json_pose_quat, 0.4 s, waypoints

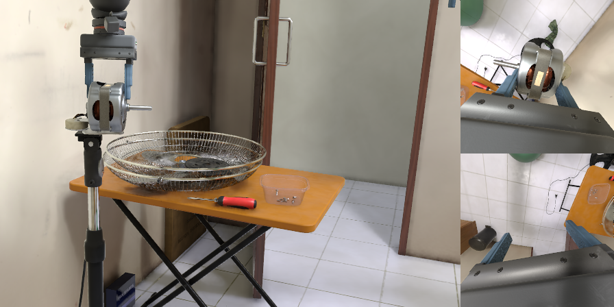R 642 7 1150, 0 0 -100, 0 100 0, 110. L 418 902 923, -17 -1 -98, 3 100 -1, 67. Camera -742 747 1093, 97 -9 -25, -8 -100 4
{"right": {"position": [0.642, 0.007, 1.150], "rotation": [0.002, 0.000, -1.000, 0.002], "gripper": 0.110}, "left": {"position": [0.418, 0.902, 0.923], "rotation": [0.088, -0.017, -0.996, 0.004], "gripper": 0.067}}

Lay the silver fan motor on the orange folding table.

{"right": {"position": [0.641, 0.003, 1.150], "rotation": [0.001, 0.000, -1.000, 0.002]}, "left": {"position": [0.418, 0.900, 0.986], "rotation": [0.088, -0.017, -0.996, 0.001], "gripper": 0.027}}
